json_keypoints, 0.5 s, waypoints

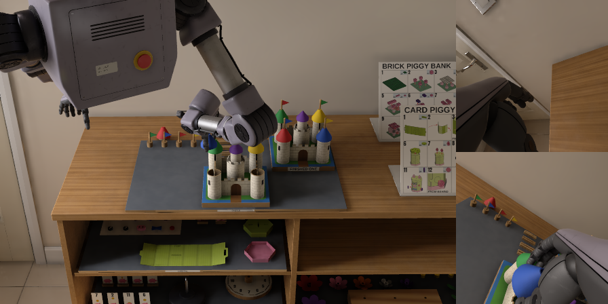R 234 -390 188, 1 0 -100, 75 -66 0, 47, tips 15 15 124, 23 77 125, 5 77 125, -12 43 56, -28 40 51. L 615 -95 184, 0 0 -100, -100 0 0, 96, tips 15 12 123, 26 -105 124, 5 -106 125, -16 -106 122, -40 -102 103. Base. Camera -1360 478 1251, 74 -43 -52, -51 -86 -1
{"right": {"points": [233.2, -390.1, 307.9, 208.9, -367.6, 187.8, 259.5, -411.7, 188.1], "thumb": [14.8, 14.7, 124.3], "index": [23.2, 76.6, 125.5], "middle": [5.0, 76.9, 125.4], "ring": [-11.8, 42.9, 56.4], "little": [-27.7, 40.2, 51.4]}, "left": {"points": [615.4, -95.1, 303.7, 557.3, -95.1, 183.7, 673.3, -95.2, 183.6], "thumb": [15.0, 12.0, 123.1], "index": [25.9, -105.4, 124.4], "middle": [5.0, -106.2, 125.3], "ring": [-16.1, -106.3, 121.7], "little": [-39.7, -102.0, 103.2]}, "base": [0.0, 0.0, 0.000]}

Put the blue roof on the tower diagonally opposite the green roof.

{"right": {"points": [155.7, -443.8, 348.5, 146.3, -419.9, 228.4, 165.5, -468.5, 228.6], "thumb": [15.4, 23.9, 123.1], "index": [23.2, 72.8, 124.5], "middle": [5.0, 73.9, 124.4], "ring": [-11.8, 42.1, 57.1], "little": [-27.5, 39.7, 52.2]}, "left": {"points": [615.3, -95.3, 303.6, 557.2, -95.3, 183.6, 673.2, -95.3, 183.6]}, "base": [-0.1, -0.1, 0.000]}
